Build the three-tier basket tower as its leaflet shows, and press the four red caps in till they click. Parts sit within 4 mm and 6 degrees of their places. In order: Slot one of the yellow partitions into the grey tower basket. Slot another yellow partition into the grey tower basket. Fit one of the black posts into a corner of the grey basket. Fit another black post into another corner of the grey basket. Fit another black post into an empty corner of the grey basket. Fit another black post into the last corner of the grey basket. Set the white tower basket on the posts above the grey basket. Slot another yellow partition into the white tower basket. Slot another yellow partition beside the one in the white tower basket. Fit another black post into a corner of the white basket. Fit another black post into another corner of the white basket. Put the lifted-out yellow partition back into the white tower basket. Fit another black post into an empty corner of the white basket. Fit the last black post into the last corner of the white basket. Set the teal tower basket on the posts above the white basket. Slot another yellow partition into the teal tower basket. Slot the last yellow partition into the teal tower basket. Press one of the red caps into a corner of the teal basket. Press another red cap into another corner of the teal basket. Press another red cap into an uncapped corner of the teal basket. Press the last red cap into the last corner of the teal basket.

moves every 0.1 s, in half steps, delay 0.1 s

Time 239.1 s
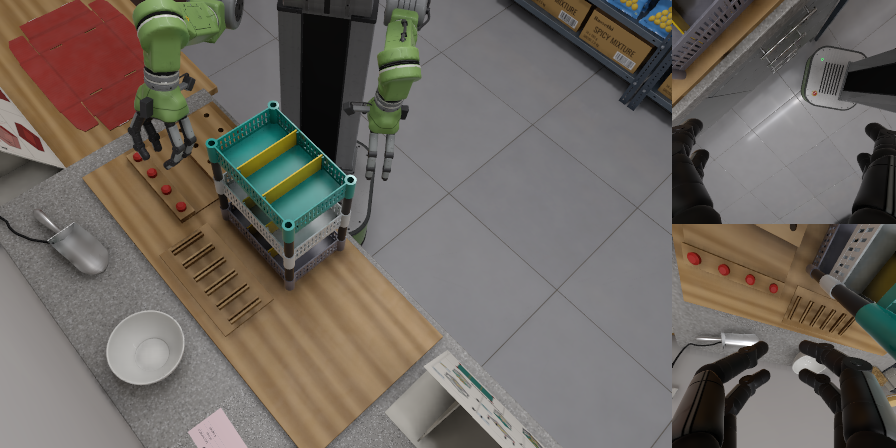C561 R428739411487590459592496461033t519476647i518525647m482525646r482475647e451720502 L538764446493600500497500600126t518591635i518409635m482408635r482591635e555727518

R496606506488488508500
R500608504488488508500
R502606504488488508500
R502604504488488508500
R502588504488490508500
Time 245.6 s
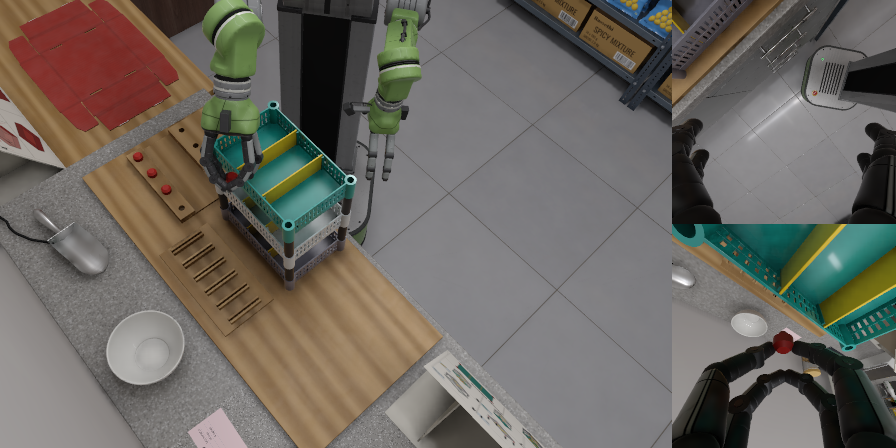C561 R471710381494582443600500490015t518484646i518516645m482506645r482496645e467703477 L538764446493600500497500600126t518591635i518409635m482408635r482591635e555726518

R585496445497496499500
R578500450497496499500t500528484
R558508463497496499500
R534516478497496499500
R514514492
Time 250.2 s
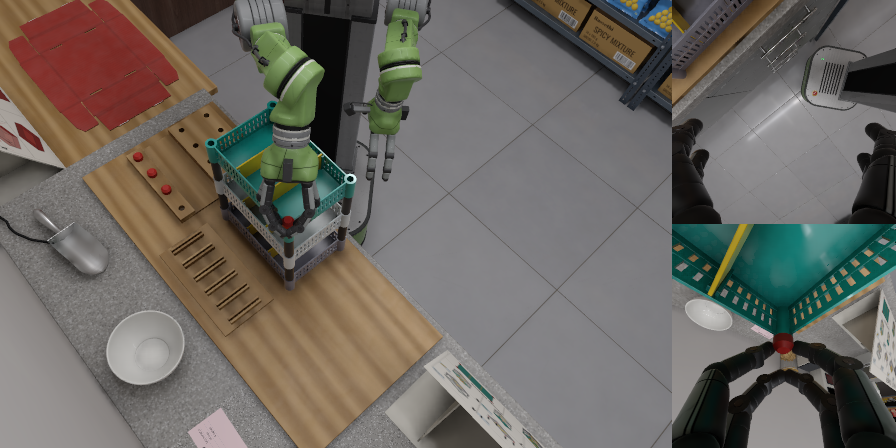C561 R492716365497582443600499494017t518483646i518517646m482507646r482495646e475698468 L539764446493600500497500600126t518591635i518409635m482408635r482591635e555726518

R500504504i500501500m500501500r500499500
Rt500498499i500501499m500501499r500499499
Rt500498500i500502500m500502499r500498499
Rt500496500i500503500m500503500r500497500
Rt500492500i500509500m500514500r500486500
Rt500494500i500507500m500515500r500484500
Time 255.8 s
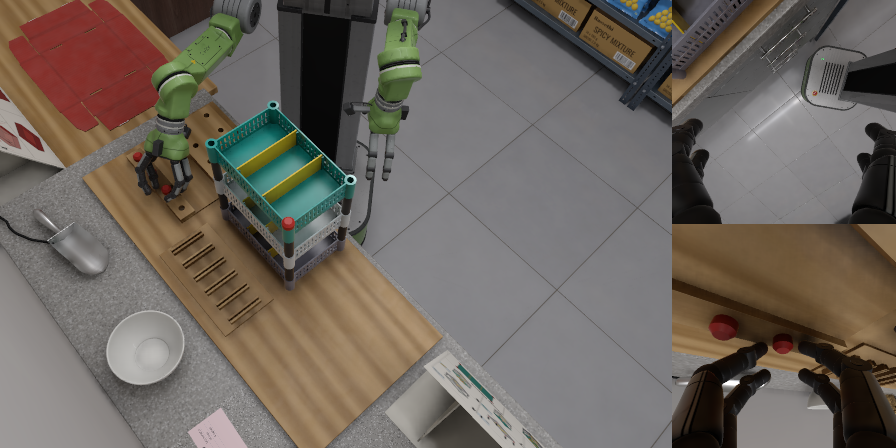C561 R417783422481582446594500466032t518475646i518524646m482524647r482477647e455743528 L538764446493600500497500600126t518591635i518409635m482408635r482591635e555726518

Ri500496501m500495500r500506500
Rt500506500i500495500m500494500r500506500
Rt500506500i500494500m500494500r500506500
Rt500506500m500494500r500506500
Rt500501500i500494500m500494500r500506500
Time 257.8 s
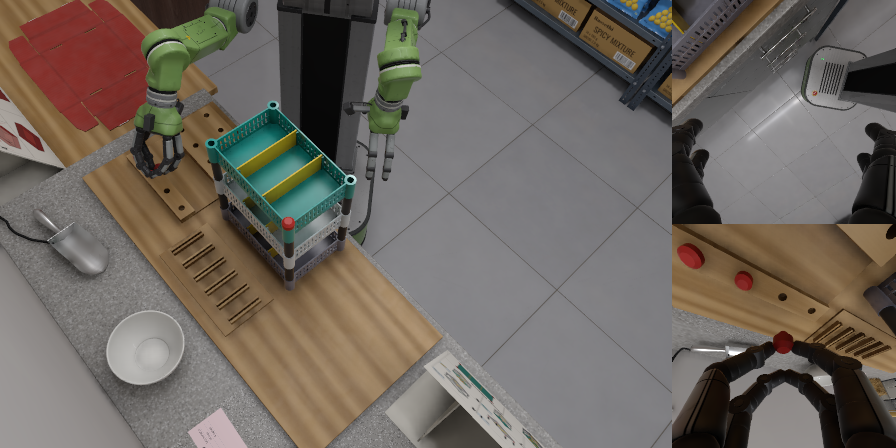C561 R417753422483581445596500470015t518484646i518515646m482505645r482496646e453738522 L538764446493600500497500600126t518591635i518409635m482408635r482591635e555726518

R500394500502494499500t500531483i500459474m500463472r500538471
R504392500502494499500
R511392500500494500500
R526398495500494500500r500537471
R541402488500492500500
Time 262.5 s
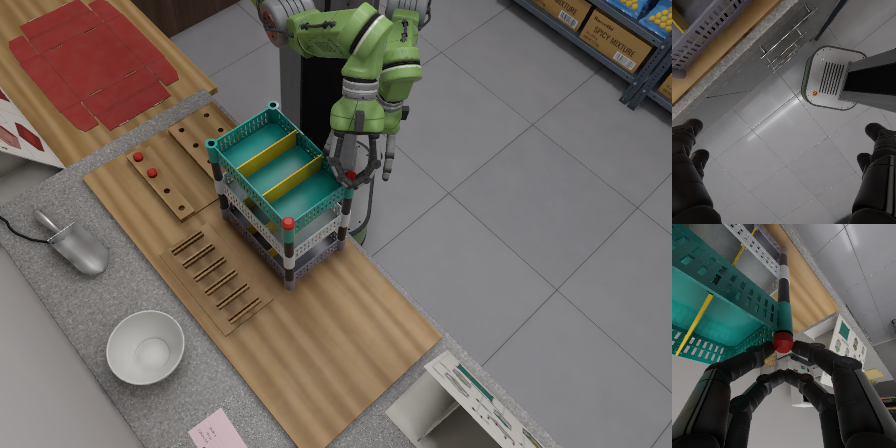C561 R520716390498581442600501498016t518484647i518516646m482506645r482495646e488707482 L539764446493600500497500600126t518591635i518409635m482408635r482591635e555726518

R499514503t500517492i502477489m500480489r500521488
R499518503t500520491i502473487m500476486r500524485
R498522501t500523489i502469484m500472483r500528482
R498522501t500525487i502465481m500469479r500532478
R498522501t500528485i502462477m500466475r500535474
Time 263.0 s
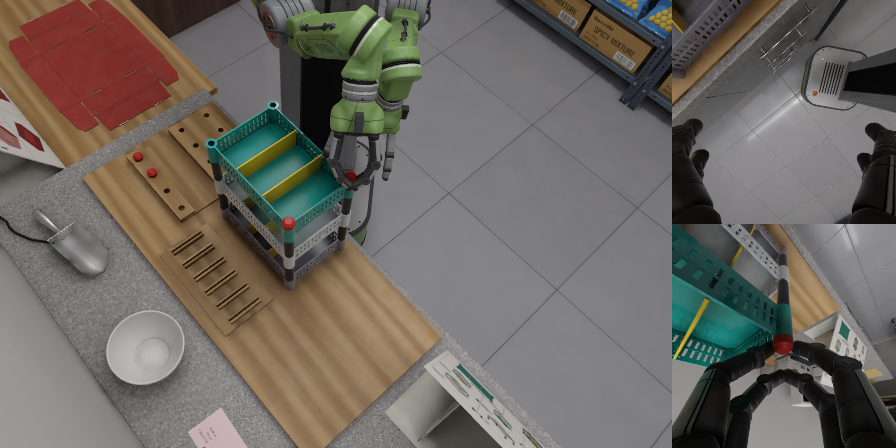C561 R520716390498581441600501498015t518485646i518516646m482505645r482496645e488708482 L539764446493600500497500600126t518591635i518409635m482408635r482591635e555726518

R498522501t501530483i502459474m500463472r500538471
R498518501i502459474
R498510501i502459474
R499504503i502459474r500537471
R499498503i502459474
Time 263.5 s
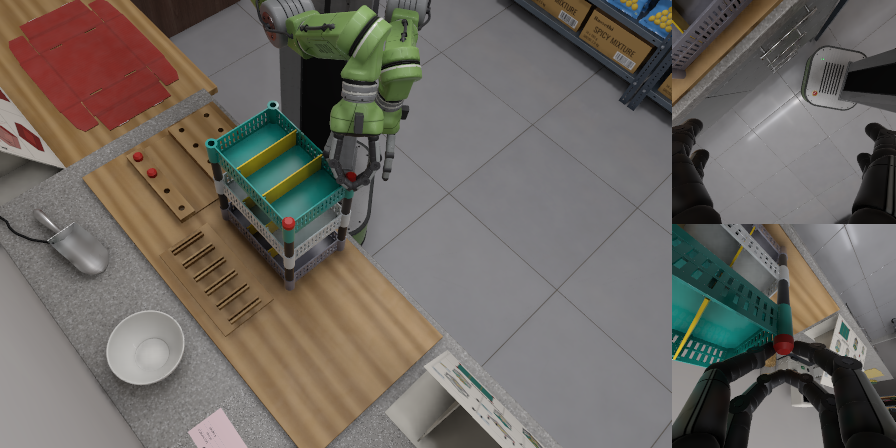C561 R520716390498581442600501498014t518485646i518515645m482505645r482496645e488708482 L539764446493600500497500600126t518591635i518409635m482408635r482591635e555727518

R499494503i502459474
R497492503i502459474
R498492505t500524488i502465481m500469480r500531479
R498494505t500518492i502473488m500477487r500523486
Rt500514494i503479491m500483491r500518490
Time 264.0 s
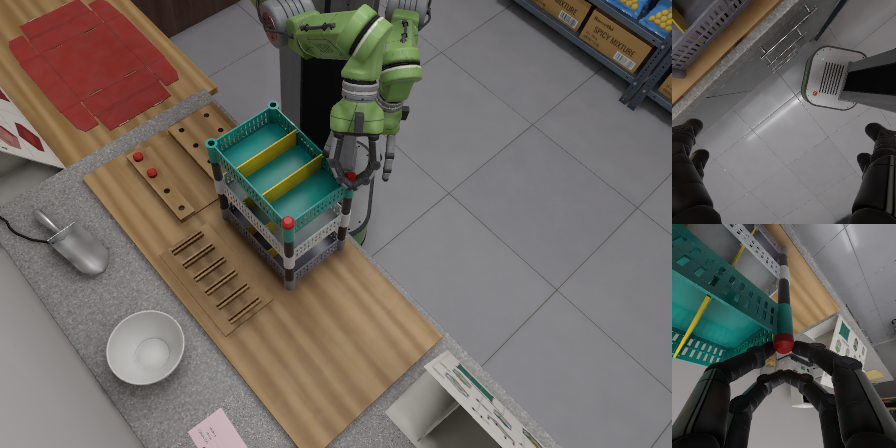C561 R520716390498581442600501498015t518485646i518515646m482505645r482496645e488707482 L539764446493600500497500600126t518591635i518409635m482408635r482591635e555726518

Ri503479491
Ri503479491
Rt500508498i501489497m500490496r500510496
R499502503t500501500i500499500m500499500r500501500
R499504503t500499500i500501500m500501500r500499500
R497502503t500499499i500501499m500501499r500499499
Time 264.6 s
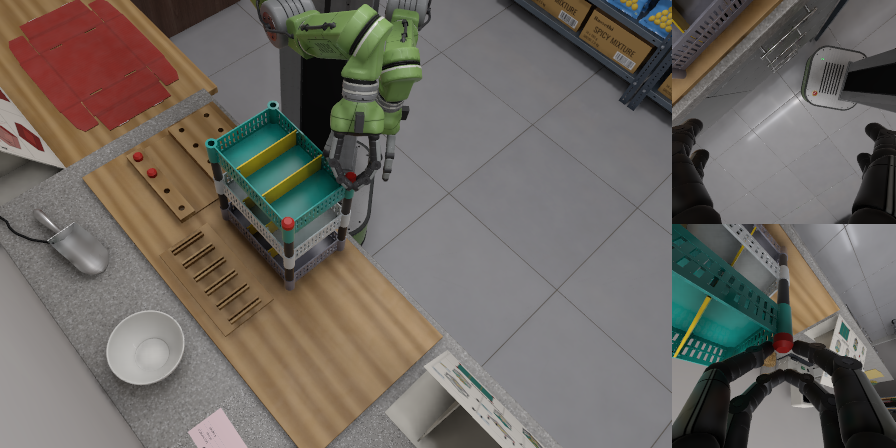C561 R521716390498581442600501498019t518482647i518517647m482507646r482494647e488707482 L539764446493600500497500600126t518591635i518409635m482408635r482591635e555726518

Rt500499499i500502499m500501499r500498499
Rt500498500i500502500m500502500r500498500
Rt500492500i500509500m500513500r500487500
Rm500515501r500484501
Rt500496500i500506500m500513501
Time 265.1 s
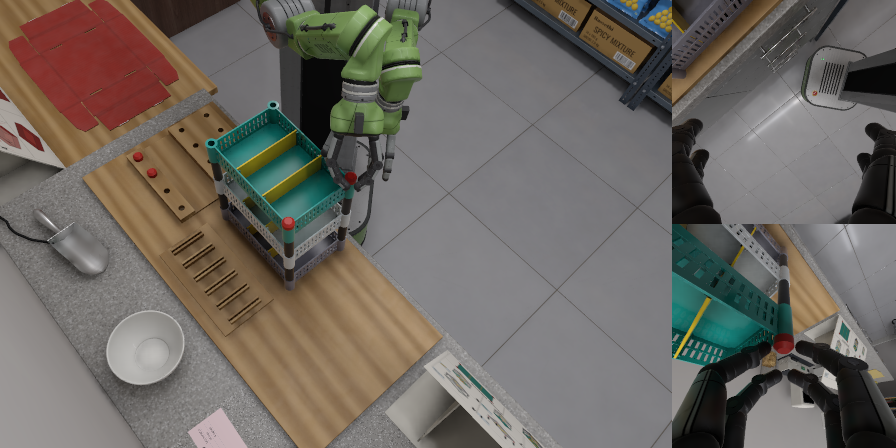C561 R520716390498581442600501498033t518475647i518524646m482517646r482484646e488708482 L539764446493600500497500600126t518591635i518409635m482408635r482591635e555726518

Rt500501500i500500501r500492501
Rt500501500i500498500
Rr500498500
R497482503i500499500
R495458504500502500500
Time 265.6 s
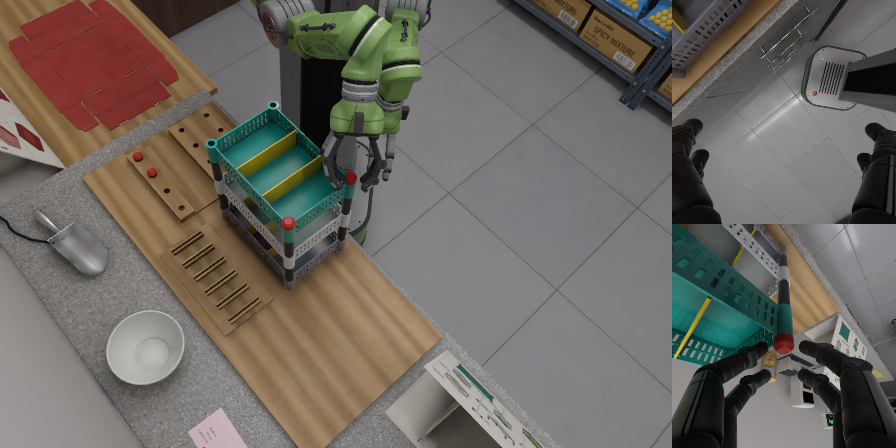C561 R520714390498581442600501498033t518475647i518524647m482524647r482476647e488707482 L539764446493600500497500600126t518591635i518409635m482408635r482591635e555726518

R474450511500508500500
R439462525500514500500
R413480537500516500500
R401492542500516500500
R396500542502516499500
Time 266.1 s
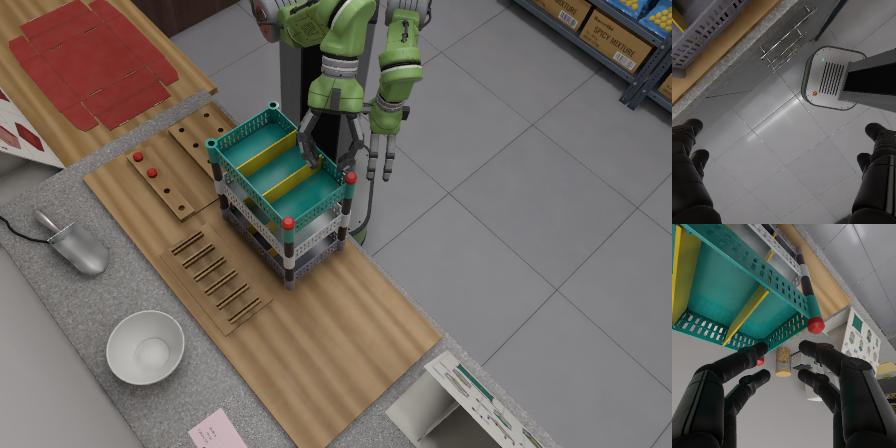C561 R504707397492581442599500487033t518475647i518524647m482524647r482476647e482707485 L539764446493600500497500600126t518591635i518409635m482408635r482591635e555726518

R396504542502516499500
R398504541501516502500
R399504539501518502500
R400504540503518501500
R398504541503516501500
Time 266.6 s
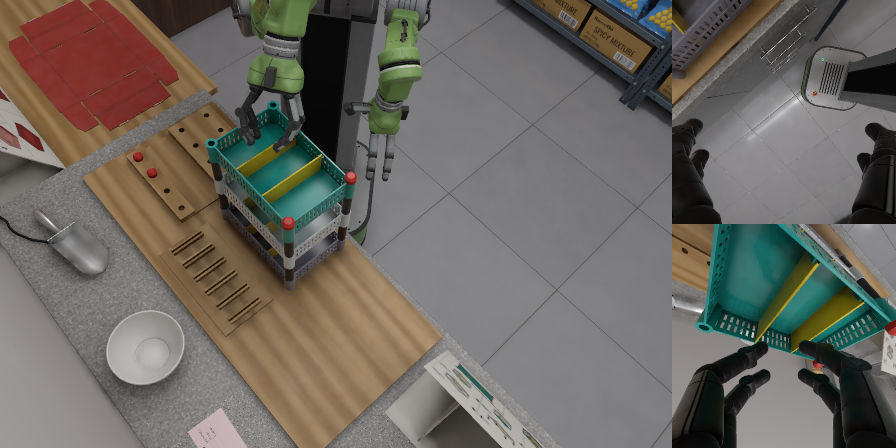C561 R476708407484581444596500473033t518475647i518524647m482524647r482475647e470712494 L539764446493600500497500600126t518591635i518409635m482408635r482591635e555726518

R398502541503516501500
R398502541503518501500
R398504541501518502500
R398504541501516502500
R398502541501516502500
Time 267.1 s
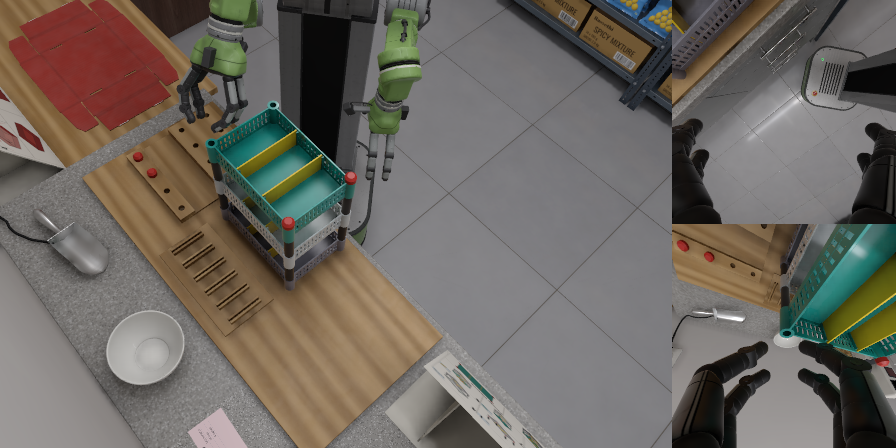C561 R446709419476581447591500458033t518475647i518524647m482524647r482475647e460716502 L538764446493600500497500600126t518591635i518409635m482408635r482591635e555726518

R400504540503516501500
R401506542503518501500
R402512541500518500500e473506527 Le500502500
R404524541500518500500e476514530
R410540538501520502500e482524528
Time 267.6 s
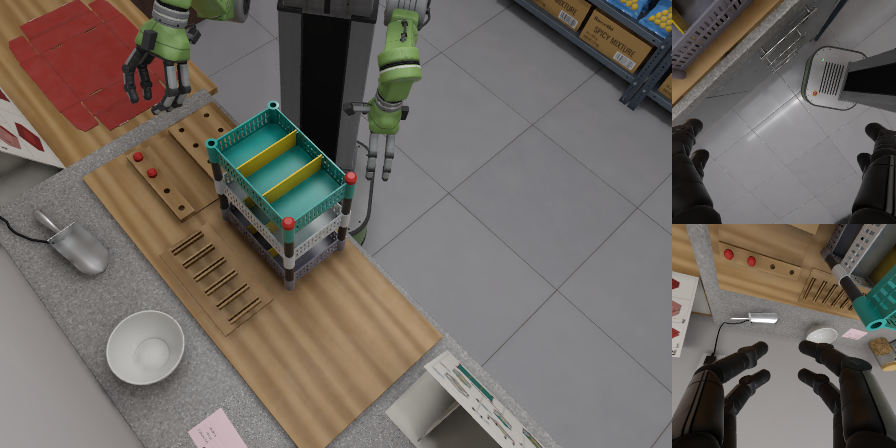C561 R422712429469582451584499446033t518475647i518524647m482524647r482475647e452718509 L538764446493600500497500600126t518591635i518409635m482408635r482591635e555727518

R422558532501522502500
R439576525501522502500
R455590518501522502500
R473600512500520500500
R488602508500516500500
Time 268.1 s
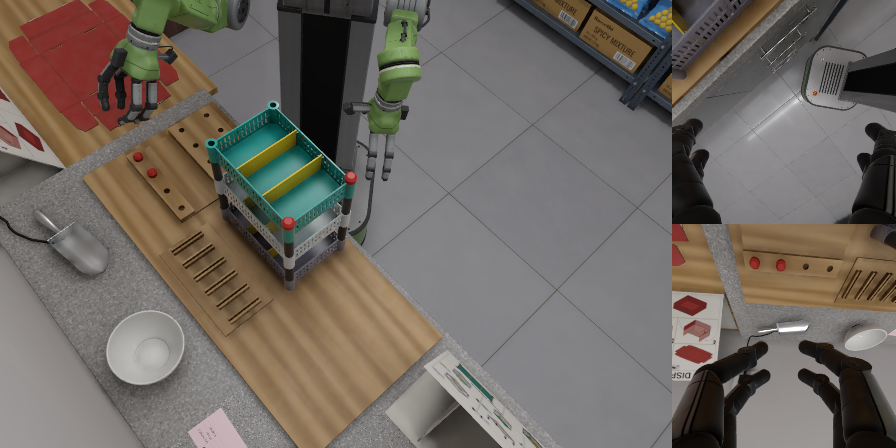C561 R406734434460582459572500430033t518475647i518524647m482524647r482475647e451731516 L538764446493600500497500600126t518591635i518409635m482408635r482591635e555727518

R498604505500516500500
R502604504500516500500
R502606504500516500500
R503602501498514501500
R503600501498514501500
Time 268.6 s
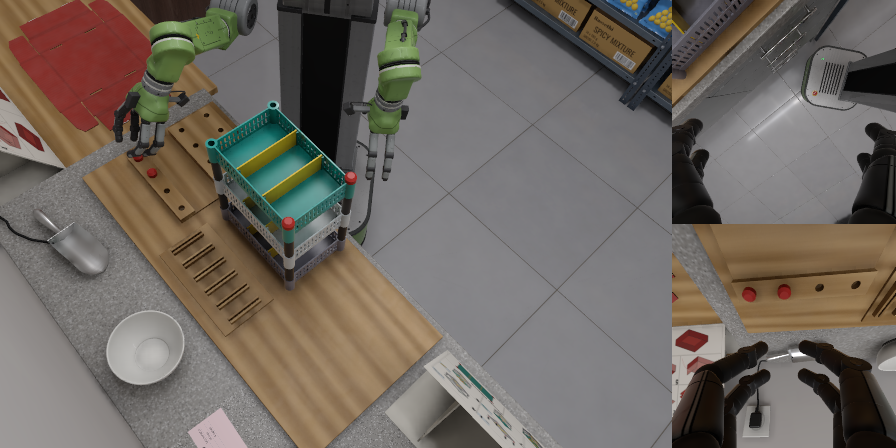C561 R405766435454582466560500420033t518475647i518524647m482524647r482475647e454742524 L538764446493600500497500600126t518591635i518409635m482408635r482591635e555727518

R503586501500512500500
R501562502500508500500
R502536504500504500500
R502514504
hold
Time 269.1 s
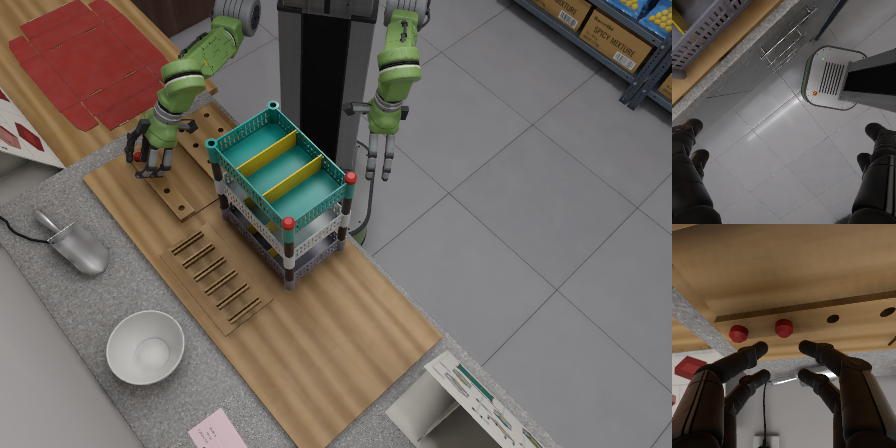C561 R405778435452582469555500416033t518475647i518524647m482524647r482475647e455745527 L538764446493600500497500600126t518591635i518409635m482408635r482591635e555727518

R501498502
hold
hold
hold
R503498501
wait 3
R499512503
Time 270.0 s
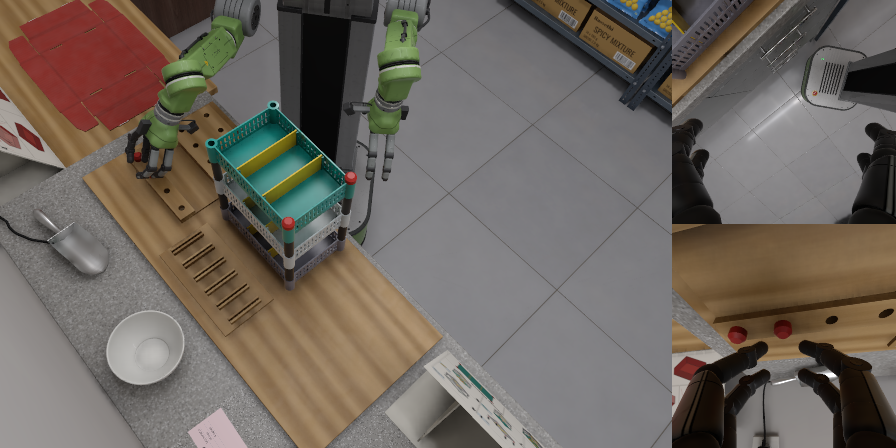C561 R406778435452582469555500417033t518475647i518524647m482524647r482475647e455745527 L538764446493600500497500600126t518591635i518409635m482408635r482591635e555727518

R499524503
R499528503
R500524500
R501514502
hold
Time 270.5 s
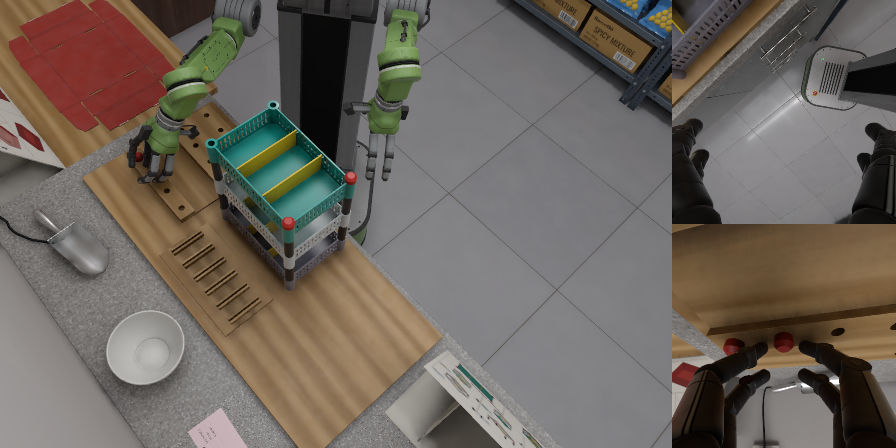C561 R405783435452582468555500417032t518475647i518524646m482524647r482475647e456746528 L538764446493600500497500600126t518591635i518409635m482408635r482591635e555727518

R502504504500502500500
hold
Ri500502501
Rt500503500i500498501m500497500r500503500
Rt500505500i500496500m500495500r500505500
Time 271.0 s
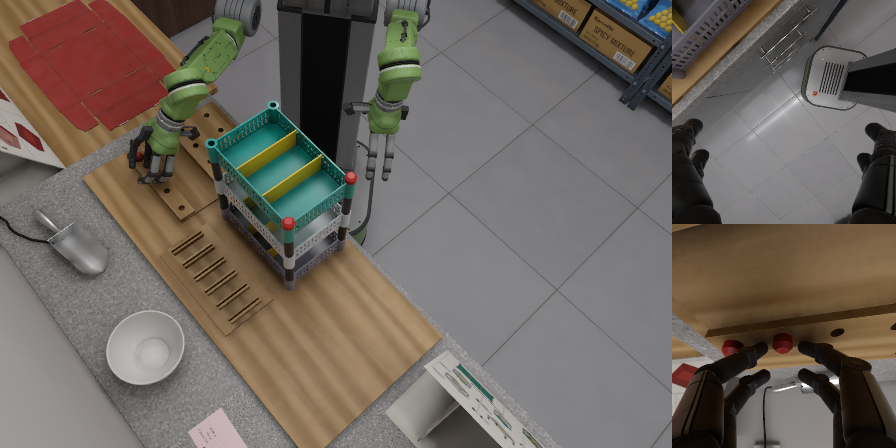C561 R406783435452582468554500416030t518477647i518523647m482523647r482477647e456746527 L538764446493600500497500600126t518591635i518409635m482408635r482591635e555727518

Ri500495500r500505500
Rt500505500i500495500m500495500r500505500
Rt500505500i500495500m500495500r500505500
Rt501500500i500495500m500495500r500505500
Rt500499500i500495500m500495500r500505500
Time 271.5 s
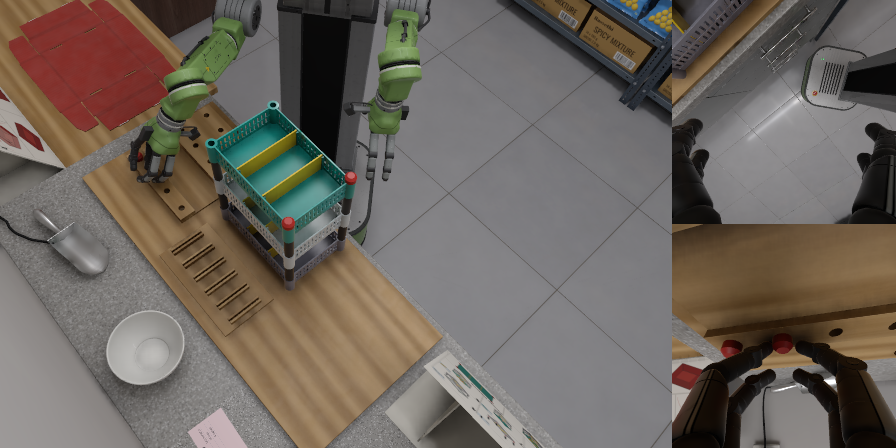C561 R406783435452582468554499416022t518481647i518520647m482516647r482484647e456746528 L539764446493600500497500600126t518591635i518409635m482408635r482591635e555727518

Ri500495500m500495500r500505500
R500506504i500494500m500495500r500505500
Rm500495500r500506500
Ri500494500m500495500r500506500
Ri500493500m500495500r500506500
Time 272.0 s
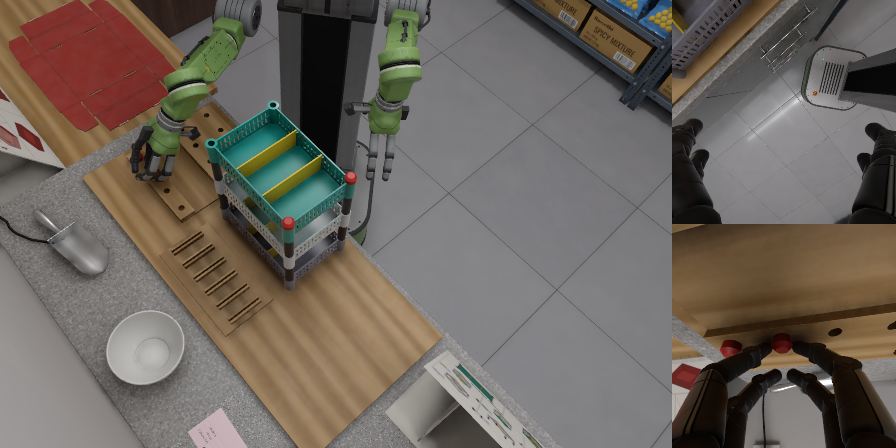C561 R406783434452582468554499416021t518480647i518517647m482509647r482491647e456746527 L539764446493600500497500600126t518591635i518409635m482408635r482591635e555727518

Rt500501500i500497499m500497500r500503500
Rt500513495i500482492m500485492r500516491
Rt500525489i500467481m500470480r500530480
Rt500532483i500458472m500461470r500539469
R500500504t500530484m500463471r500537471
